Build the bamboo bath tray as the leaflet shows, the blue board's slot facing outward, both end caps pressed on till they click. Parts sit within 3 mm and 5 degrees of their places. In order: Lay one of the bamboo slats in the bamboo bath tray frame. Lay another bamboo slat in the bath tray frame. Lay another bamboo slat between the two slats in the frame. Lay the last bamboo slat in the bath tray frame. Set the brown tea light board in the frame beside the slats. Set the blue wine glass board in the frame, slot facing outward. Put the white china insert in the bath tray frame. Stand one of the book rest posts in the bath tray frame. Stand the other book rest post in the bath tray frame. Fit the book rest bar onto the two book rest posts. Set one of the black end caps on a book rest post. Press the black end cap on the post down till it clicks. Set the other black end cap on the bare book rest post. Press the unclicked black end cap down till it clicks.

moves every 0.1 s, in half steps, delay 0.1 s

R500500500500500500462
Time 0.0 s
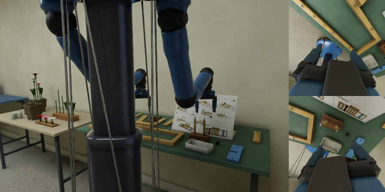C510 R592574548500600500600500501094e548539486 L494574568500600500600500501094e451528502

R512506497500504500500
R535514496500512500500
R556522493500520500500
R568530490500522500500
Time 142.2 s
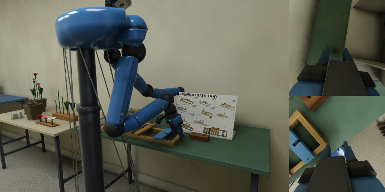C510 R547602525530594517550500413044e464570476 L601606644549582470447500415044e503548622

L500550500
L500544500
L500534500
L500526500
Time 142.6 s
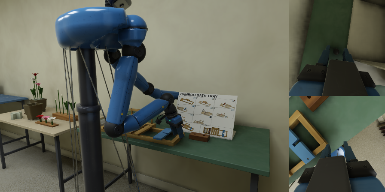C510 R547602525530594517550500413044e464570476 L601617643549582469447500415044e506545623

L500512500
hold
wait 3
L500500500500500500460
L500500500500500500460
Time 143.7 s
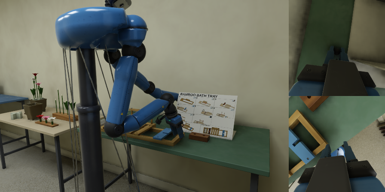C510 R547602525530594517550500413044e464570476 L601619644549582469447500415021e507543624

L498492502
L497476507498502498500
L497466519497502496500
L495468535497502494500
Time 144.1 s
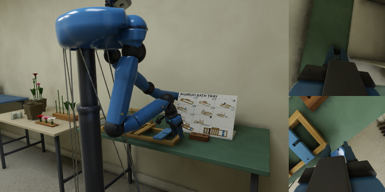C510 R547602524530594517550500413044e464570476 L601615645550581468446500416021e506544625

L496472529495502495500
L505470505
L511464490
L516458485502500502500
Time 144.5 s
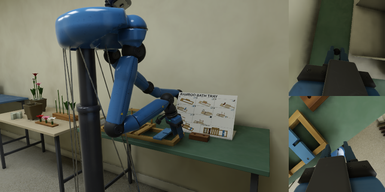C510 R547602525530594517550500413044e464570476 L601609649551579466445500416021e505543627

L509464482503498504500
L494480475503498506500
L486494478503498506500
L490500489
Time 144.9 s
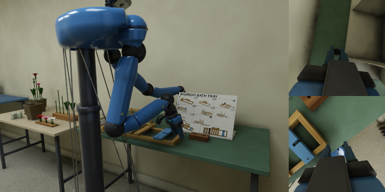C510 R547602524530594517550500413044e464570476 L601603644549581469446500416021e504547623

hold
hold
hold
B500500501
B499499507
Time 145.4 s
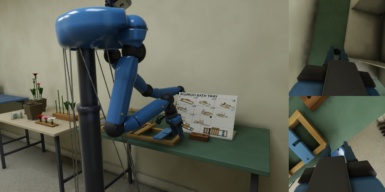C510 R547602525530594517550500413044e464570476 L601603643549582469447500415021e503548622

B497497515
B495494524
R498498498 B493493531
B492491539
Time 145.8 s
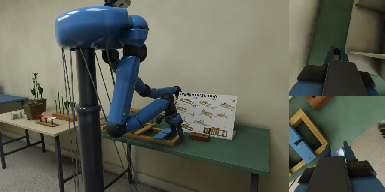C510 R547602528529594518555500416044e465570475 L594604650550582472451500413021e499548623

B491490546
B489488553
B488487558
B487485564
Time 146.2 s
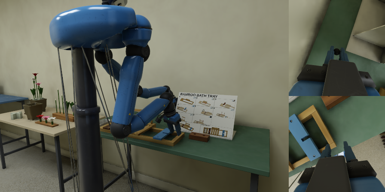C510 R544602536526594523567500425044e471570472 L573604664554582479465500406021e484548623

B487484569
B486483573
B485483576
B484482579
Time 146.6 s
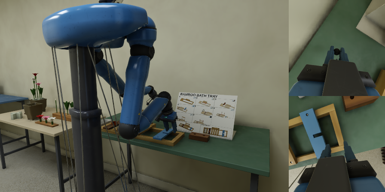C510 R539602547520594528581500441044e481570469 L539603678557582492486500401021e462548619

B484481581
L500498500 B484481582
B485481582
B485481581
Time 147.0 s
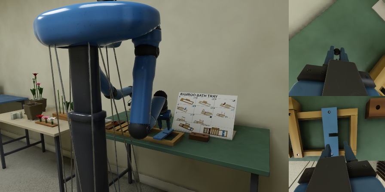C510 R529601559513594532593500463044e493570469 L497603685557582506511500401021e437548609

B485481579
B485482577
B485483574
B486484571
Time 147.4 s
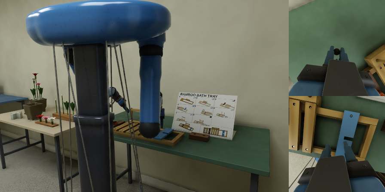C510 R518602567505594534599500486044e504570471 L457603683554582519534500406021e417548594

B487485566
B488487561
B489488555
B491489549
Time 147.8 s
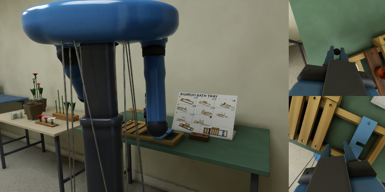C510 R508602572498594534600500506044e513570475 L425603673549582530552500415021e402548578

B492491541
B493492534
B494494527
B496496519
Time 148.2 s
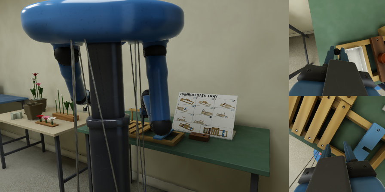C510 R501601574494594534598500518044e518570478 L407603664545582536562500421021e395548566

B498498510
hold
hold
hold
